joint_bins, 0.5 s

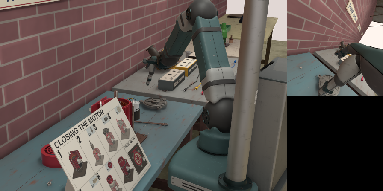R joints 40 29 105 -16 22, 595 -413 201, 49 -12 -87, 48 -79 38, 96, tips 15 -12 123, 24 106 124, 6 106 126. Torso joints 569. Base. Camera -331 1032 720, 52 -79 -34, -83 -56 2

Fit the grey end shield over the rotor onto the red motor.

142 187 66 155 154 255 128 128 128 128 128 128 128 128 128 128 128 128 128
